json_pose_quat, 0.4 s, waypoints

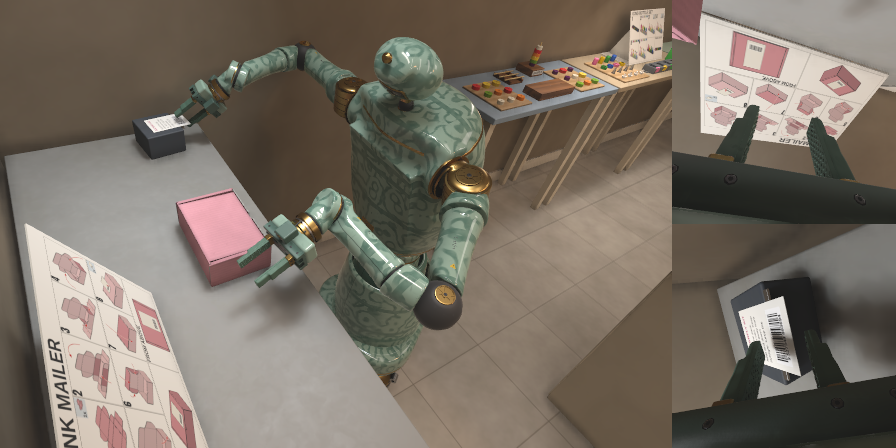R 542 -504 943, 77 -17 -62, -64 -8 -77, 43. L 624 189 992, 94 16 -31, -17 98 -1, 50. Base. Camera 849 699 1636, -47 -58 -67, -84 53 13
{"right": {"position": [0.542, -0.504, 0.943], "rotation": [0.237, -0.637, 0.635, -0.367], "gripper": 0.043}, "left": {"position": [0.624, 0.189, 0.992], "rotation": [0.586, -0.072, 0.806, 0.049], "gripper": 0.050}, "base": [0.000, 0.000, 0.000]}

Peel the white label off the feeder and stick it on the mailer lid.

{"right": {"position": [0.546, -0.504, 0.957], "rotation": [0.240, -0.636, 0.634, -0.368], "gripper": 0.000}, "left": {"position": [0.623, 0.189, 0.992], "rotation": [0.586, -0.073, 0.805, 0.048]}}
